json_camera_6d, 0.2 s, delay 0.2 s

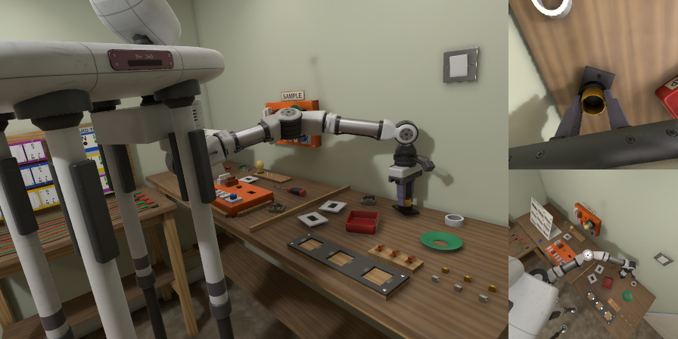R 491 99 1004, 13 96 26, -83 25 -51, 33. Base. Camera 465, -13 -96 -26
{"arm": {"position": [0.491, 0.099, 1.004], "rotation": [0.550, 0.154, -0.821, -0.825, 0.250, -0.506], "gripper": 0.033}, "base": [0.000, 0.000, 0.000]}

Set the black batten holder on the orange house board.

{"arm": {"position": [0.436, 0.029, 1.003], "rotation": [0.554, 0.152, -0.819, -0.823, 0.252, -0.510], "gripper": 0.021}, "base": [0.000, 0.000, 0.000]}
